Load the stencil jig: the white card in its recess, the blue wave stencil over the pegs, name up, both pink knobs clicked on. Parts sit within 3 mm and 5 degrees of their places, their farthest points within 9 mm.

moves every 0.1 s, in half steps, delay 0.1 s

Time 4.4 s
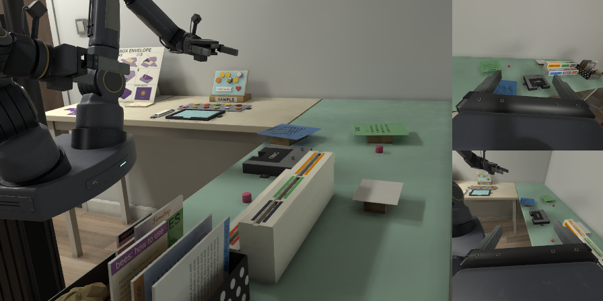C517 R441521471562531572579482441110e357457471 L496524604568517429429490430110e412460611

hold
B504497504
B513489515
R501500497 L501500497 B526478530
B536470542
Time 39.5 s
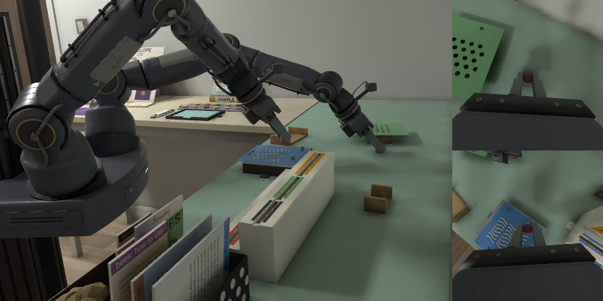C517 R533573518556582514524500403019e471485448 L602593544563578497495500400019e496522575

R510514501
R521528503
R526536505
R522534505
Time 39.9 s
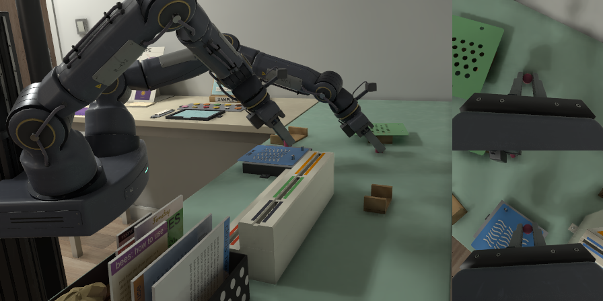C517 R536577519555582514524500403019e474487449 L602593544563578497495500400019e496522575

R511528503
R503522501
R497522499
R497524499
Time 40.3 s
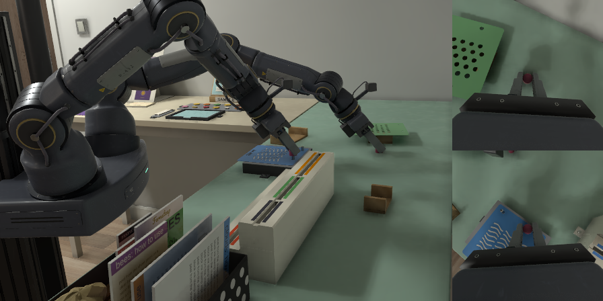C517 R539583519556582514524500403019e477492452 L602593544563578497495500400019e496522575

R497532499
R499528498
R497534499
R497542499
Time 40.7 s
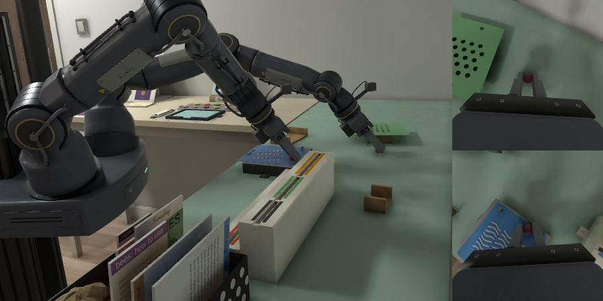C517 R538585519557581515524500403019e478493452 L602592544563578497495500400019e496522575

R497544499
R497540499
hold
hold
R497528499
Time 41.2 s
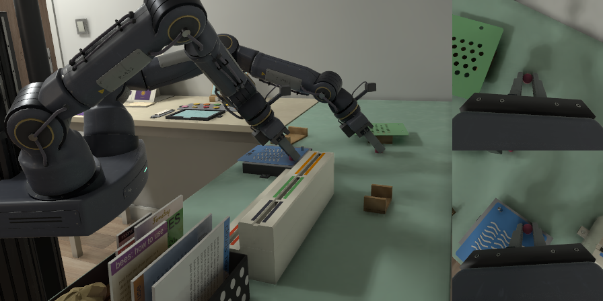C517 R539586519558580515524500403019e478494453 L602593544563578497495500400019e496523575

R497516499
R497504499
R497494499
R497492499
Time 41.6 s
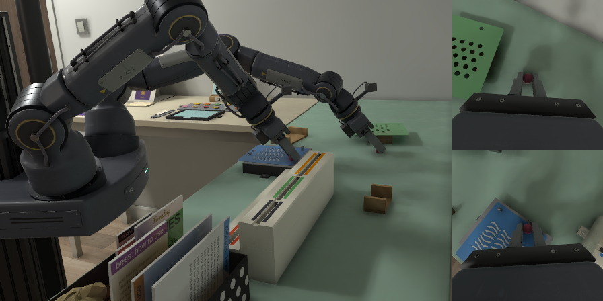C517 R539586519557581514524500403019e478493453 L602593544563578497495500400019e496523575

hold
R497492499500500500500
hold
R497492499500500500525
hold
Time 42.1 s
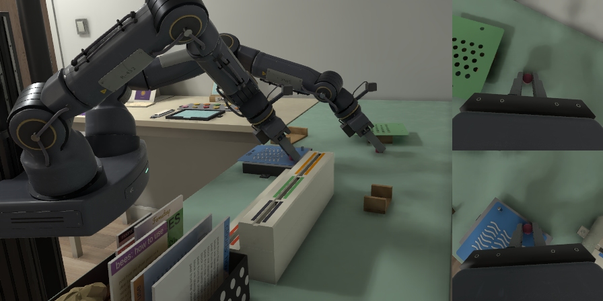C517 R538586519556582514525500403019e478493453 L602592545563578497495500400019e496522575

hold
hold
hold
hold
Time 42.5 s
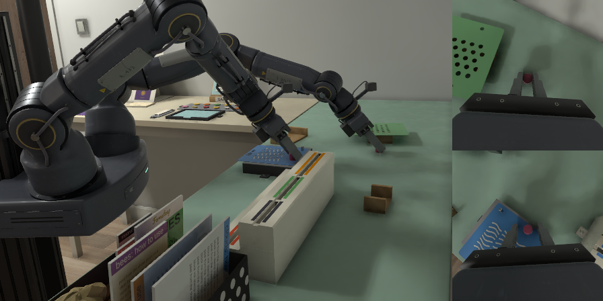C517 R539585519556582514524500403044e478492452 L602592544563578497495500400019e496522575

R497500499 L499496498
R497484499 L497480499
R496462498 L497456499
R490438492 L494426499
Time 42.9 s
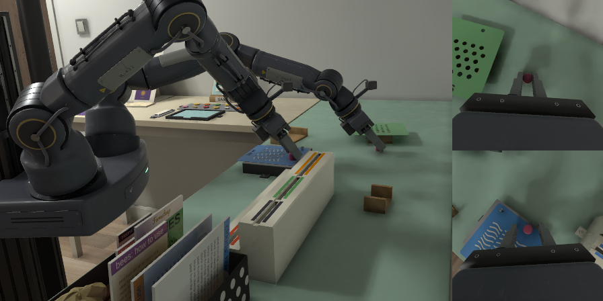C517 R538582519556582514524500403044e476491452 L602589544563578497495500400019e495520575

R482422483500502500500e469464470 L487408498
R463430464500504500500 L458418493
R445446445500506500500 L426442492500502500500
R432454436500508500500 L404470489
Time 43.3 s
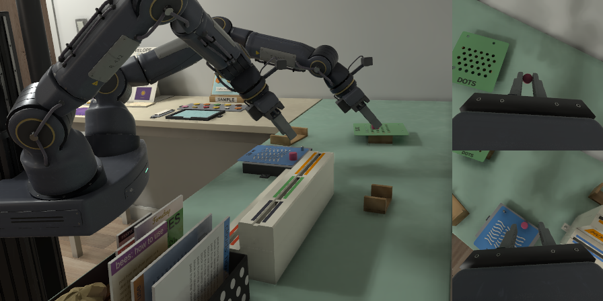C517 R531567512556582513522500402044e467481444 L594573543563577496495500400019e490505580

R431460435500510500500 L394492488500504500500
R432462432500510500500 L390502486
R432462432498508501500 L388502487
R433462434498508501500 L390502486501502502500
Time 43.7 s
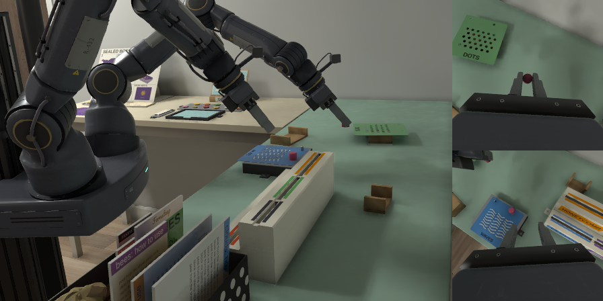C517 R519560500557581509516500401044e455473437 L575572541563577495493500400019e481493584

R437466440500508500500 L392504489501504502500
R449474452500506500500 L393502487
R464480466 L396502487500502500500
R482490483501502502500 L418502490500502500500
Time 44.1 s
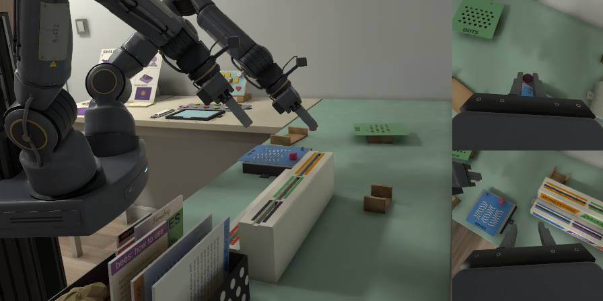C517 R507554488558581507512500401044e437465430 L552572538563577494491500400019e471480584

R494496494 L444502493
L472502496
hold
hold
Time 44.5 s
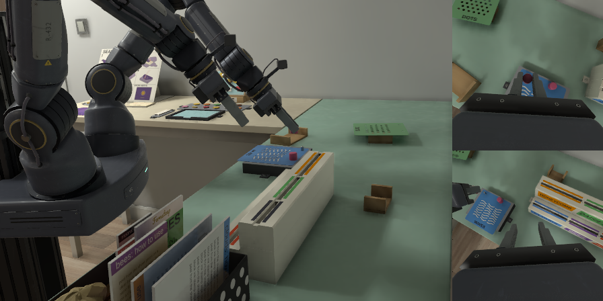C517 R506553487557582507511500401044e433464429 L542573537563577494490500400019e466476584

L498498501
L500500500
L509512499
L520526497
L524534497
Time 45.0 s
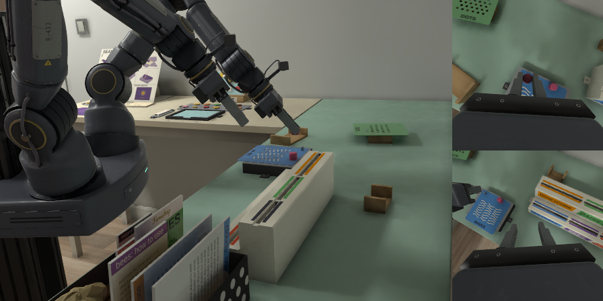C517 R506553487557582507511500401044e433464429 L544576537563578494490500400019e469478584

L521534499
L512528500500500500500
L503524501
L500522500
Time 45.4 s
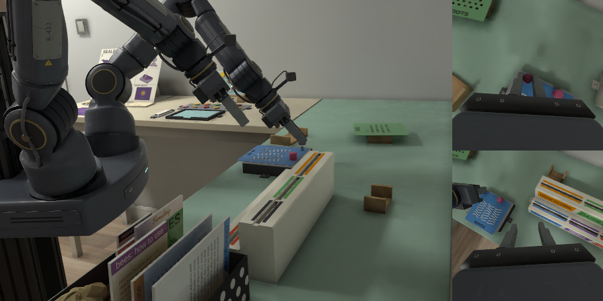C517 R506553487557582507511500401044e433464429 L547582537563578494490500400019e474482583

L498522501
L497524499
L497526499
L497532499
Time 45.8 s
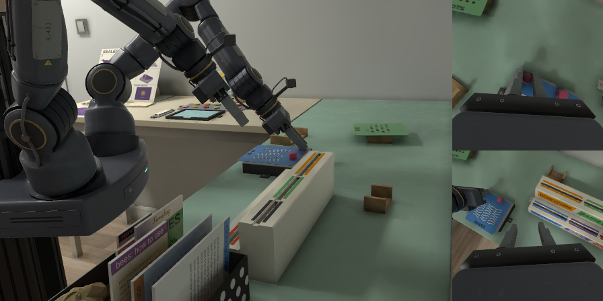C517 R506553487557582507511500401044e433464429 L548585537564577494490500400019e475484583

L497540499
L497540499
L497540499
hold
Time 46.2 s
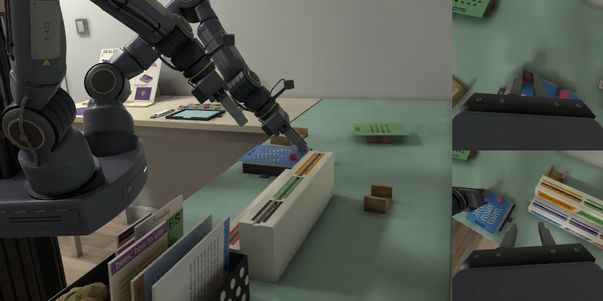C517 R506553487557582507511500401044e433464429 L548586537566575494490501400019e477486584

hold
L497528499
L497516499
L497504499
L497494499
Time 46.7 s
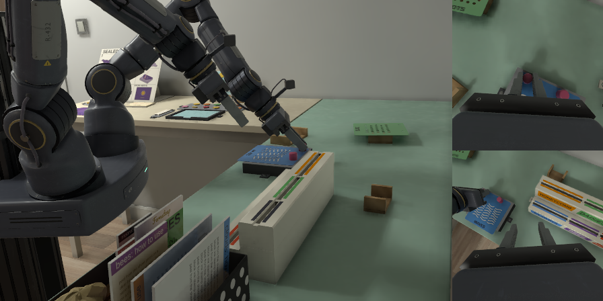C517 R506553487557582507511500401044e433464429 L548586537564576494490501400019e476485583

L497490499
R496498500
hold
hold
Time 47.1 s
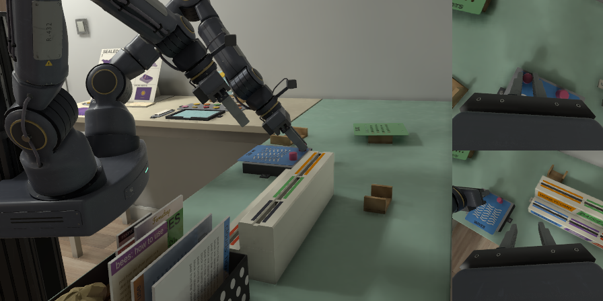C517 R506553487557582507511500401044e433464429 L548586537562578494490500401019e475484583

L499490498500500500525
hold
hold
hold
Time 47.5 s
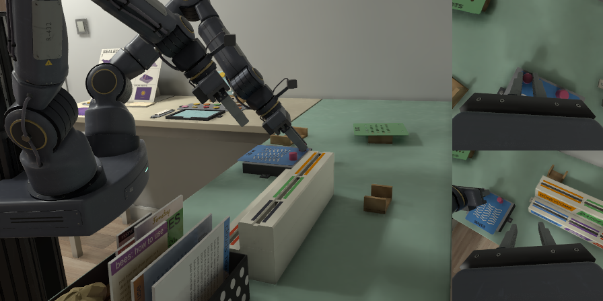C517 R506553487557582507511500401044e433464429 L548586537562578494490500400019e475484583

L497490499
hold
hold
hold
